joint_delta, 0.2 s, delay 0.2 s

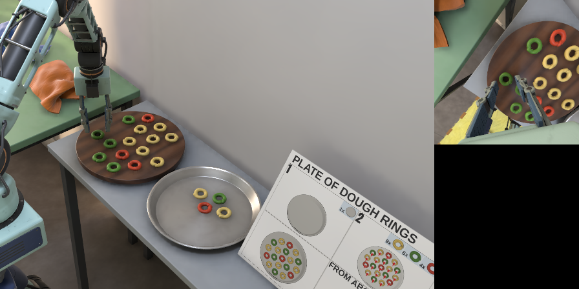R joints -18 47 18 97 -22 40 -6, 476 265 72, 0 -1 -100, 81 -59 1, 47. Torso joints 368. Base. Camera -238 -874 1110, 57 52 -64, 71 -70 6

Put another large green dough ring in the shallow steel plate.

R499502500500500497501500 B500500500
